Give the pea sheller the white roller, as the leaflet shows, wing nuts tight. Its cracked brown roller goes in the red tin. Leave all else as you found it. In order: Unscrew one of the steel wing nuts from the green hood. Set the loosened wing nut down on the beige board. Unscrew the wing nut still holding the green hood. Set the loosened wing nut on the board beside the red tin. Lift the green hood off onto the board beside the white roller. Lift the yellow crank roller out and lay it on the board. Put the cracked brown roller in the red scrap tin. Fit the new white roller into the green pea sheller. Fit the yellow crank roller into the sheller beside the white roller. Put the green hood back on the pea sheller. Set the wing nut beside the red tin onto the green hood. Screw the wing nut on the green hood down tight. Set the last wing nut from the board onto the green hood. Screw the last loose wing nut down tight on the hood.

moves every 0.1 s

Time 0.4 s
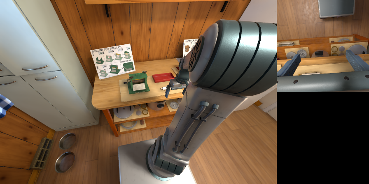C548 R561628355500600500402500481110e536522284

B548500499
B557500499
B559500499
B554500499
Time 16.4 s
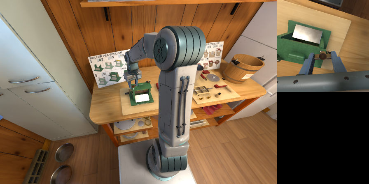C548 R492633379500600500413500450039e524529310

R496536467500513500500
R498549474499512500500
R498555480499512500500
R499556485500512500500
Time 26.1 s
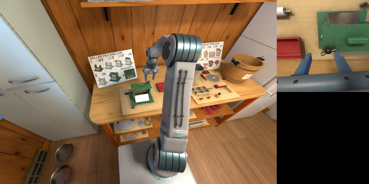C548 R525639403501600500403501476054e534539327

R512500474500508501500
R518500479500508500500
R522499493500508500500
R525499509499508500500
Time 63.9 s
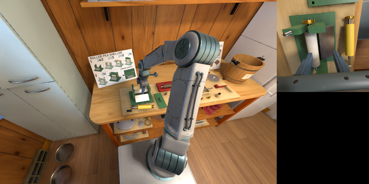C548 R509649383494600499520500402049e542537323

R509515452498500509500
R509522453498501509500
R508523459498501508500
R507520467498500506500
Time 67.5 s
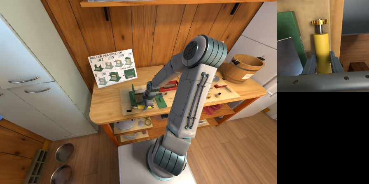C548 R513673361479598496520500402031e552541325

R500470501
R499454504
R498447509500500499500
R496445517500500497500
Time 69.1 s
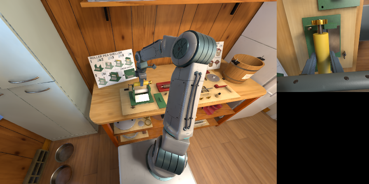C548 R507638393500600500520500402031e541537323

R501508499
R501516499
R501520500
R500519500
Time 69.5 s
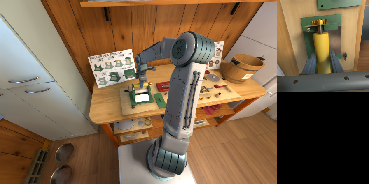C548 R507643393500600500519500402031e541539325

R500518500
R500519500
R500516500
R500512500
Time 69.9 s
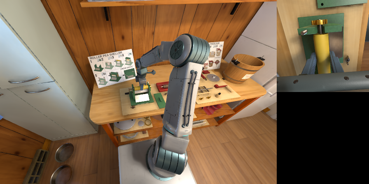C548 R508650393500600500520500402031e541541329

R500506500
hold
hold
R500500500
hold
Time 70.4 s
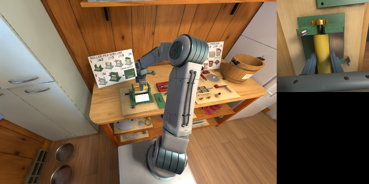C548 R507652393500600500520500402031e541542329

hold
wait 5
R500500500500500500515
hold
hold
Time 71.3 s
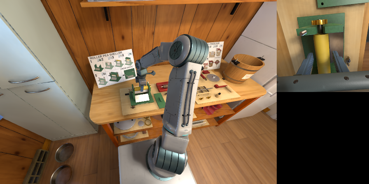C548 R507652393500600500520500402046e541542329

hold
hold
hold
R500497500
R501485499500501500500
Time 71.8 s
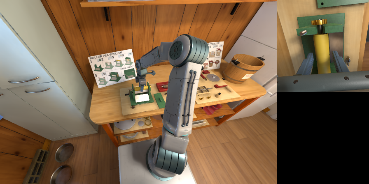C548 R507651393500600500520500402046e541542329

R504474498500505500500
R514471496500516500500
R525476494500527501492
R534485492499533501500
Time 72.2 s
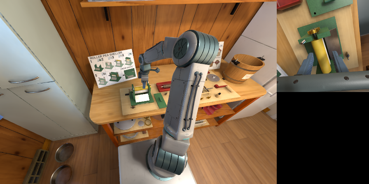C548 R514640391499600500494500400038e541537322

R537493491499534500500
R538500491499533500500
R537504491500533500500
R538507491500533500500
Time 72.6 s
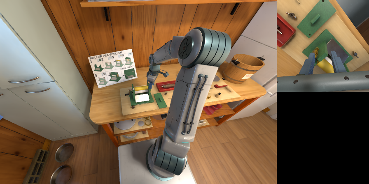C548 R527640388499600500455500411038e543533316

R537511491500533499500
R535516492500533499500
R533522492500533500500
R529529493500533500500
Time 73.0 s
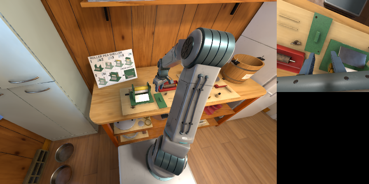C548 R543648384500600500416500446038e545533315

R525534494499532500500
R516535497500528500500
R509530498500522500500
R503518499500512500500
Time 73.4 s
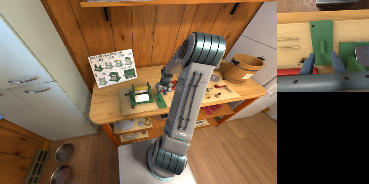C548 R549661382500600500402500479038e546537321

hold
hold
hold
R500500500
R500503500
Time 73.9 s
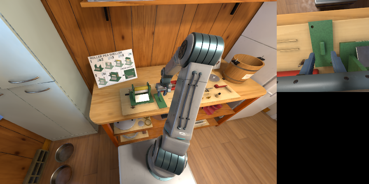C548 R549661382500600500402500480038e546538322

R500512500
R500522500
R500527499500499500500
R500526500
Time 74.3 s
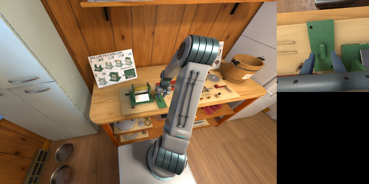C548 R549668382500600500402500480038e547541327

R500521500
R500515500
R501507500
hold
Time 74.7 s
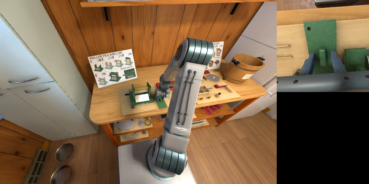C548 R549675382500600500402500479038e548544331

R500500500
R500500500500500500462
hold
R500500500
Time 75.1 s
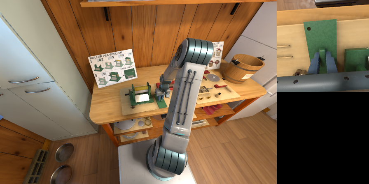C548 R549675382500600500402500479013e548544331

hold
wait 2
R500485500
R500468500
R499451500500499500500
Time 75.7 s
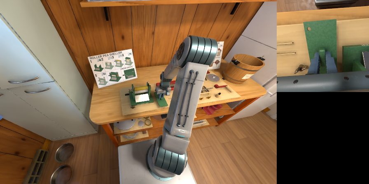C548 R549670382500600500402500479013e547541327

R497443500500497500500
R494440502500494500500
R490441503500489500500
R482445504500481500500
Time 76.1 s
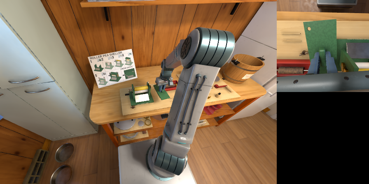C548 R546644383500600500405500468013e544532314

R475450506500474500500
R470460507500469500500
R469469508500467500500
R468477508500467500500
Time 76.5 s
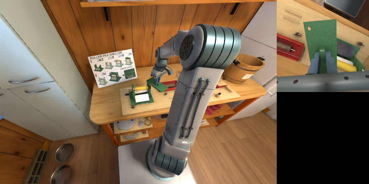C548 R534629386500600500427500431013e540529308

R468481507500467500500e499501502
R468486507500466500500
R469490508500466500500
R468495508500466500500
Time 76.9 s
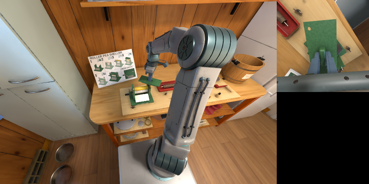C548 R522623389500600499467500406013e540530310

R468499507500467500500
R469507507501467500500
R470516507501468500500
R477526506500476500500
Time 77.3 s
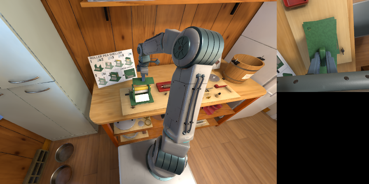C548 R509628392501600500512500401013e539533316

R486530503500486500500
R495521501500494501500
hold
R500499500
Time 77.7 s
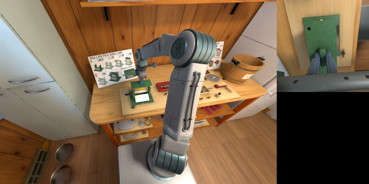C548 R507635393500600500520500402013e539536321

hold
hold
R501500499
R501502499
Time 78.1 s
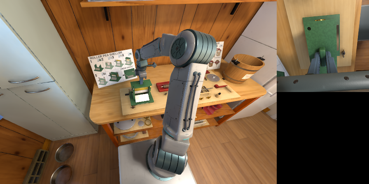C548 R507635392500600500520500402013e539536321

R500504500
R500505500
R500505500
R500505500
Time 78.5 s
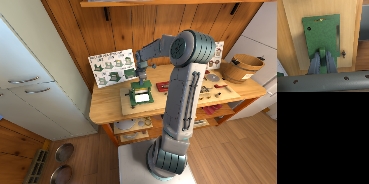C548 R507637393500600500520500402013e539536322

R500504500
R500504500
R500504500
R500504500
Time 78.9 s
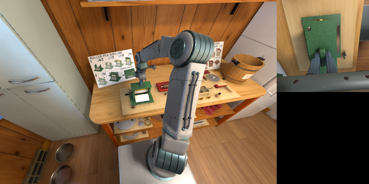C548 R507639393500600500520500402013e539537323

R500504500
R500504500
R500505500
R500505500
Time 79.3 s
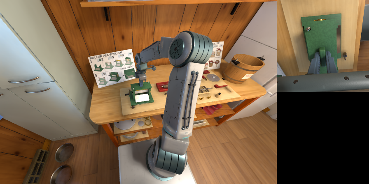C548 R507641393500600500520500402013e539538324

R500504499
hold
hold
R500499500
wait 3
R500500500500500500524
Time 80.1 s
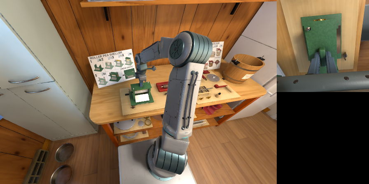C548 R507642393500600500520500402013e539538324

hold
hold
hold
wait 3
R500492500
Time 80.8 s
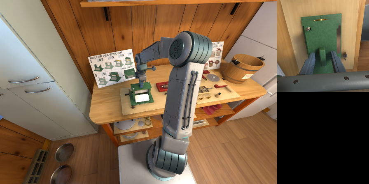C548 R507642393500600500520500402037e539538324

R501480499500502500500
R514473501500509500500
R531475504500518500517
R545488506500525500500
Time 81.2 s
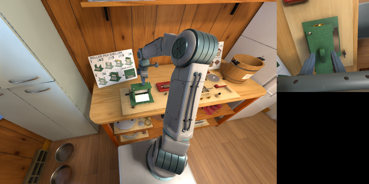C548 R512633393500600500508500400039e540535320

R551501507500527500500
R551512507500527500500
R551518507500527500500
R550522507500527500500
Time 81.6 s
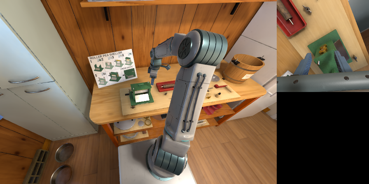C548 R532636396500600500470500404054e545535319

R549525507500527500500
R547528507500526500500
R545530506500526500500
R542533506500526500500
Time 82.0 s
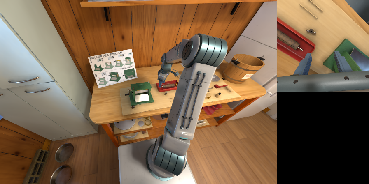C548 R552647398499600500438500422054e551540324

R538537505500525499500
R530537504500521499500
R519534503500517500500
R509522501500511500500
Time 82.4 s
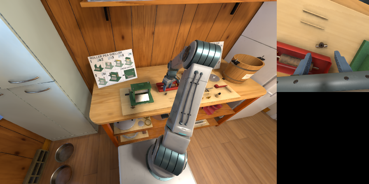C548 R564661400500600500417500444054e555547332

R503510500
hold
hold
hold
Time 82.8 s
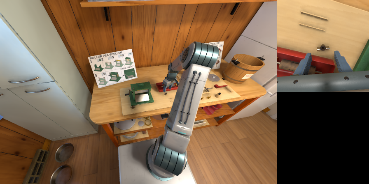C548 R565664400500600500415500448054e555549333

R499511500500499500500
R499522500500498500500
R500529501
R500526501
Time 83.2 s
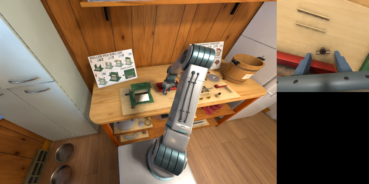C548 R565672400500600499416500446054e556552336

R500520500
R500515500
R500509500
hold
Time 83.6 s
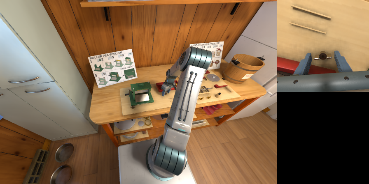C548 R565678400500600499416500446054e557556339

R500500500
R500499500501500500460
R500499500501500500460
R500500500500500500461
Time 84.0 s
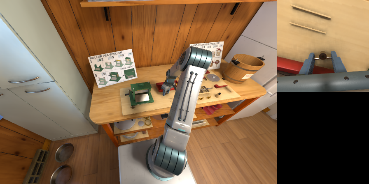C548 R565678400500600500416500446039e557555339

hold
hold
hold
R500487500
R498473500
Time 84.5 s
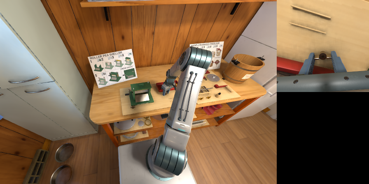C548 R565677400500600500416500446039e557555339

R491459500500501500500
R483454500500502500500
R474453501500503500500
R469456501500503500500
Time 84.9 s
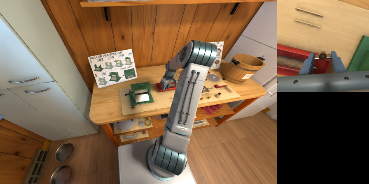C548 R559659400500600500414500448039e552546331

R464460501500503500500
R461463502499504500500
R459465502499505500500
R457468502500505501500
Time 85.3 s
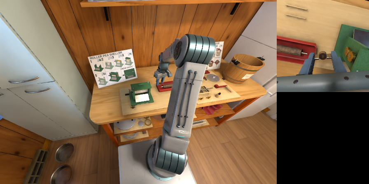C548 R546645401501600500412500452039e543539326

R456470501500505501500
R456472501500505500500
R460477502500504500500
R468483501500503500500
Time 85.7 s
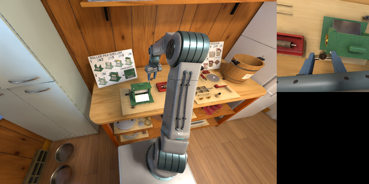C548 R526633402501600500409501459039e535536322

R482491501
hold
hold
hold
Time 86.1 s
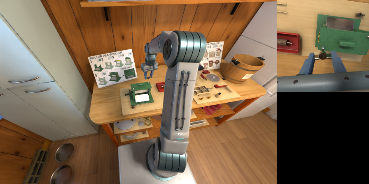C548 R522630402500600500408500461039e533536322

R500499500
R500504500
R500513500e504503505
R500518499
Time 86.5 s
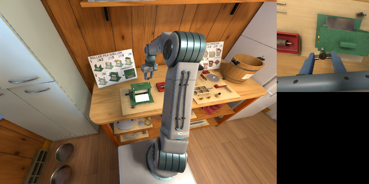C548 R522632402500600500408500460039e534537323

R501516499
R501512500
R500510500
R500510500
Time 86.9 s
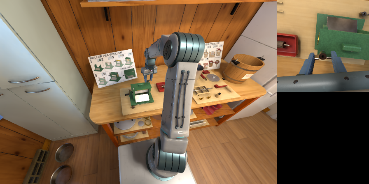C548 R522639402500600500408500460039e534538325

R500510500
R500508500
R500504500
hold
hold
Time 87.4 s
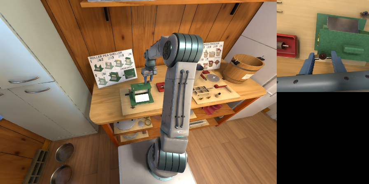C548 R522640402500600500408500460039e534539326

R500502500500522500500
R500502500500544501500
R500502500500555501500
R500502500500551501500
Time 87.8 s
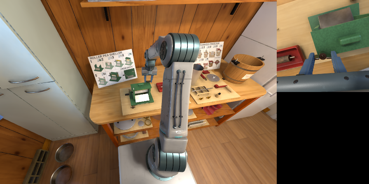C548 R522640402500600500400500506039e531538326

R500502500500536501500
R499502500500520501515
R499502500500508501500
hold
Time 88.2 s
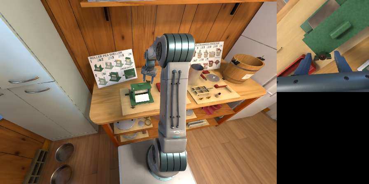C548 R522641402500600500408500540054e529538326

R500500500500501500500
R500499498
R497496492
R496492486
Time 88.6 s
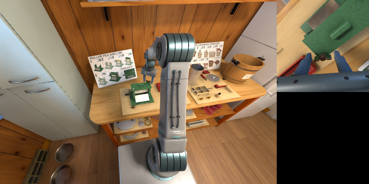C548 R522641401500600500409500540054e528538325

R501491486
R508494492
R515497508500497500500
R518499522500493500500
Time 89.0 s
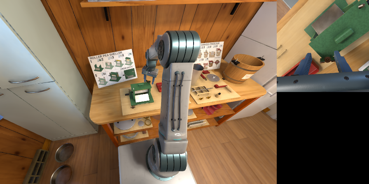C548 R523638397500600500408500540054e529536322

R520500527500491500500
R522500520500491500500
R522500502500491500500
R521500486500491500500
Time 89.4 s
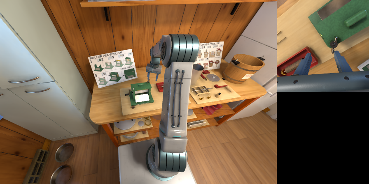C548 R532638405500600500404500527054e533539327

R512500477500491499500
R500500476500491499500
R488500479500491500500
R484500485500491500500
